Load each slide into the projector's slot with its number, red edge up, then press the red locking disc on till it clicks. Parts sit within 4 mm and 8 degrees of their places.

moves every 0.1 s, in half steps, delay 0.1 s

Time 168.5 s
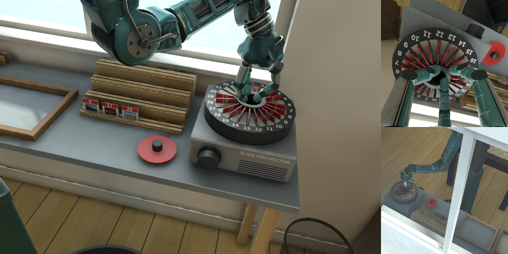C539 R544599404498600499406498533020t500482652i516509652m484509652e480550367

R394502536500478500500
R394502534500476500500
R392506534502476502500
R394514534502476502500
R396524534502478502500
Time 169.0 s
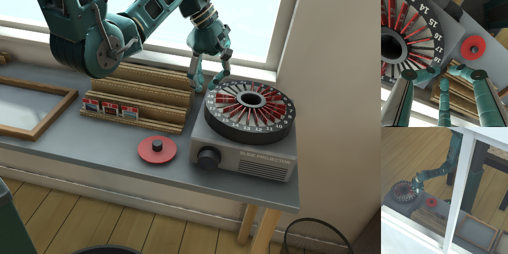C539 R516599413499600498401500513020t500482652i516509652m484509652e466554360

R398536534500478502500
R402546534500478502500
R406552533502476500500
R406554531502476500500
R406554531502476502500
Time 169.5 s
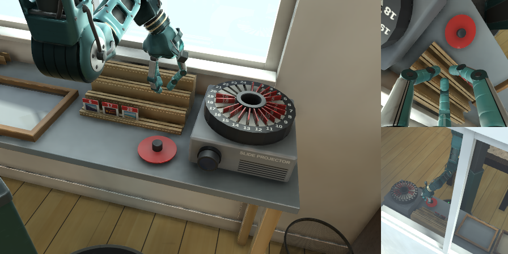C539 R490609422500600498400500492020t500482652i516509652m484509652e462554356

R414556529502478502500
R426558526502480502500
R447560520502484502500
R469562512502488502500
R488556505500492502500
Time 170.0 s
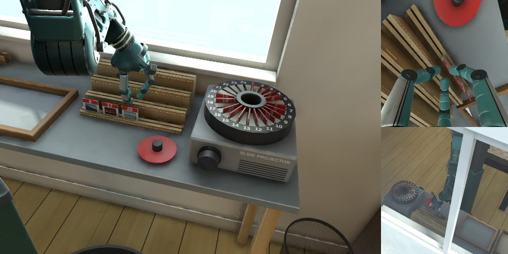C539 R470623428501600499404500474020t500482652i516509652m484509652e460554359

R496546500
R500530500
R500514500
R500502500502500500500
hold
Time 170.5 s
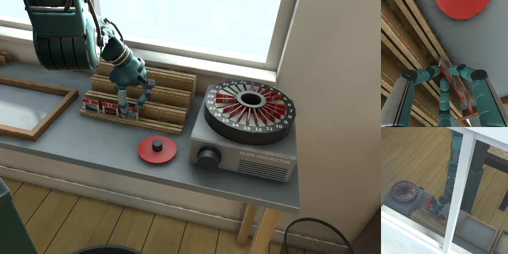C539 R468633429500600499405500470020t500482652i516509652m484509652e459553362

hold
Rt500504500i496498500m504497500
hold
Rt500504500i496498500m505497500
Rt500504500i496498500m505497500
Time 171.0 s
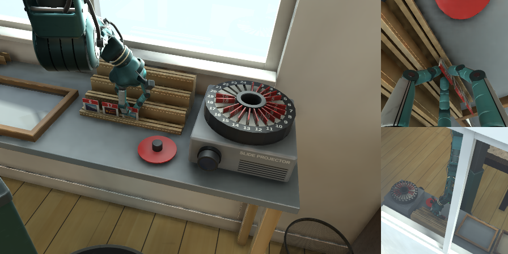C539 R468633429500600500405500470014t500485652i514508652m487508653e459553362

Rt500504500i496498500m505497500
Rt500504500i496498500m505497500
Rt500505500i499500500m505497499
Rt500505500m501500499
Rt500505500i500500499
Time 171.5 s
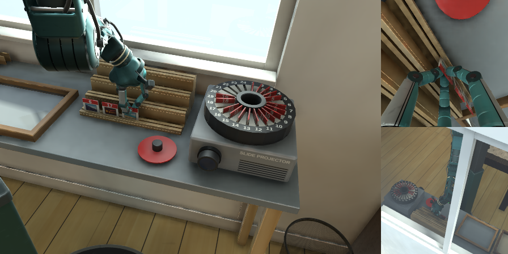C539 R468633429500600500405500470004t500490653i511506653m492504653e459553362

Rt500505497i492495496m508495496
Rt500513491i480489488m520488487
Rt500521485i471483479m529483477
R500492500t500522485i471483477m530483475
R500476500
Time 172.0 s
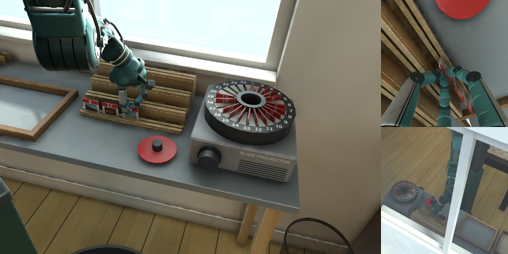C539 R468633429500600500405500470000t500493652i509505652m494503652e459553362

R506452500500502500500
R516428499498504500500
R536418495498508500500
R558420494498510500500
R577430490498510500500
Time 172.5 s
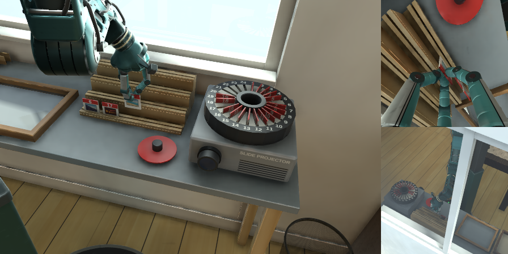C539 R472620429500600500404500473000t500494651i509505652m495503652e460554359

R591438489496510500500
R597442488496510500500
R599442488498510500500
R599444488498510498500
R599444488498510498500
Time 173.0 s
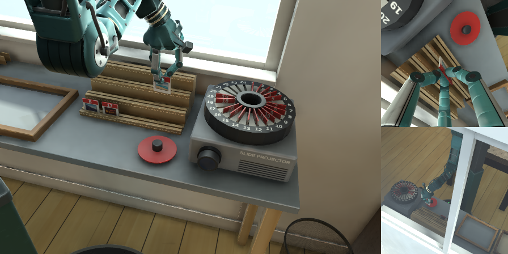C539 R494603426498600498402498482000t500494651i509505652m495503652e463554360

R601452488498510498500
R605468488498510500500
R609482488498510500500
R609494488498510500500
R591502489498508498500
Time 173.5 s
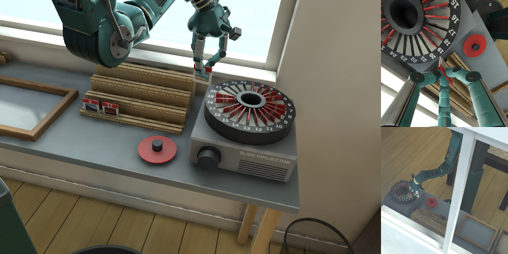C539 R521593422497600497400497491000t500494651i509505652m495503652e472552368

R565504491498506498500
R538502495
hold
hold
hold
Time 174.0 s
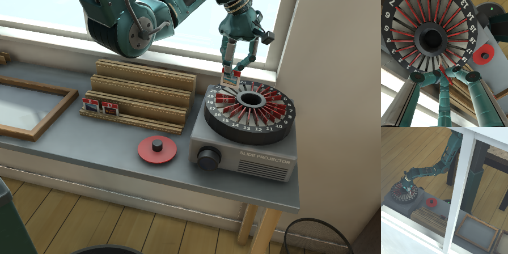C539 R536593420497600495400497495000t500494651i509505652m495503652e479549372

hold
R500504500504502500500
R498508500506502502500
R498508500506502504500
R498508502506500502500
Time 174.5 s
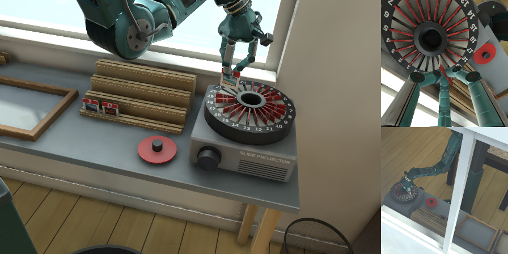C539 R536594420497600497400497496000t500494651i509505652m495503652e479550371

R498514500504500502500
R498520500
R502522498
R506522498
R504520498
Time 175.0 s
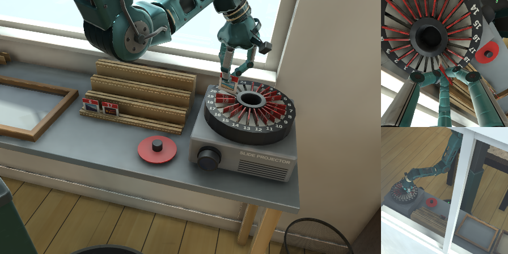C539 R536598420496600500400496496000t500494651i509505652m495503652e478550370

R502520500
R500522500
R498524500
R498516500
R498506500
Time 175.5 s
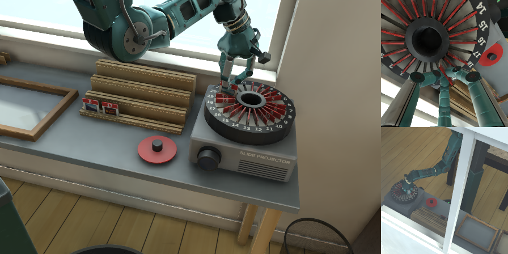C539 R536604420496600500400496496000t500494651i509505652m495503652e478550370

hold
R500500500
Rt500521486m528484476
Rt500514491i479488485m520488484
Rt500499497i494497495m503498495
Rt500489501i505503500m491505500
Rt500489502i507504501m489506501
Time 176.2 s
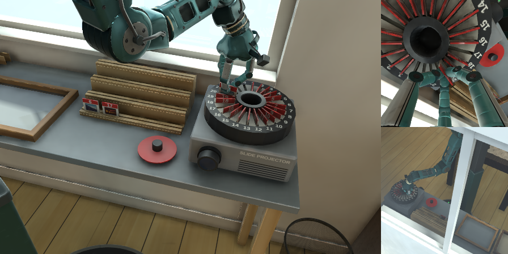C539 R536605420496600500400496496001t500492650i510506651m494504651e478550369

Rt500490502i507504501m489507502
Rt500496501i504502501m494503501
Rt500499500i501500500m499501500
R500498500t500501500
R496484500500502500500
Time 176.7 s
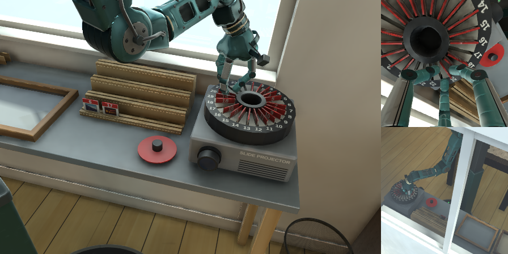C539 R536605420496600500400496496022t500481653i517510652m483510652e478550369

R486472501500504500500
R454470506500512498500
R419480510500520498500
R395492512500526498500
R387502513500528500500
